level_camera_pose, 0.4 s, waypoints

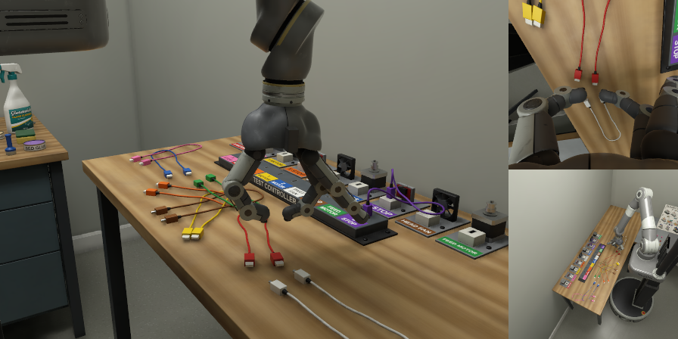R 30 303 682, -5 100 -1, 98 5 20, 19, tips 0 -23 158, 30 122 159, 0 20 160, -30 123 158. Base. Camera 378, 0 31 95, 100 1 0
R507576421495600499598505520019t500500500i500500500m500500500r500500500 B500500500

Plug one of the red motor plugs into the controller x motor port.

R508592420495600498598505521019t500499500i500503497m500501500r500501499
